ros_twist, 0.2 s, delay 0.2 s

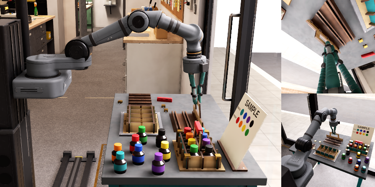R 736 -3 109, 11 0 -99, -99 0 -11, 11. Base. Camera 442 -1533 620, 3 95 -30, 100 -2 2

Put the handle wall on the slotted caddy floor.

twist: {linear: {x: -0.187, y: -0.013, z: 0.084}, angular: {x: -0.02, y: 0.09, z: 0.00}}
gripper: {position: 0.000}
cmd_vel: {linear: {x: 0.000, y: 0.000}, angular: {z: 0.00}}
